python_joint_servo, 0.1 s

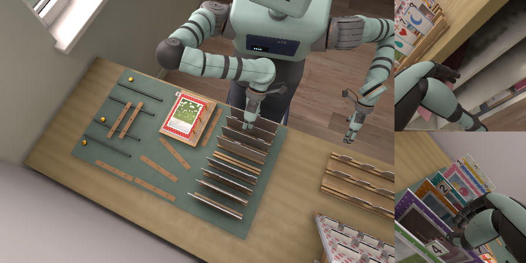R joints 127 43 -88 126 -141 110 -94, 439 -13 933, 2 -1 -100, 98 -18 2, 16, tips 13 25 104, 17 54 105, 4 54 105. L joints -35 43 22 143 58 -66 35, 287 384 720, -1 0 -100, -100 0 1, 81, tips 13 10 103, 18 -89 104, 3 -90 105. Torso joints 139. Base. Camera 839 -5 1832, -34 -19 -92, -26 96 -10
right.servo_j([2.212, 0.745, -1.538, 2.200, -2.461, 1.920, -1.642])
right.gripper.move(0.016)
right.move_thumb(0.013, 0.025, 0.104)
right.move_index(0.017, 0.054, 0.105)
right.move_middle(0.004, 0.054, 0.105)
left.servo_j([-0.607, 0.757, 0.388, 2.494, 1.013, -1.156, 0.614])
left.gripper.move(0.081)
left.move_thumb(0.013, 0.010, 0.103)
left.move_index(0.018, -0.089, 0.104)
left.move_middle(0.003, -0.090, 0.105)
torso.move(0.139)
base.move(0.000, 0.000, 0.000)

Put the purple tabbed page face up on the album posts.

right.servo_j([2.183, 0.721, -1.568, 2.216, -2.503, 1.911, -1.593])
right.gripper.move(0.015)
right.move_thumb(0.013, 0.026, 0.104)
right.move_index(0.018, 0.054, 0.105)
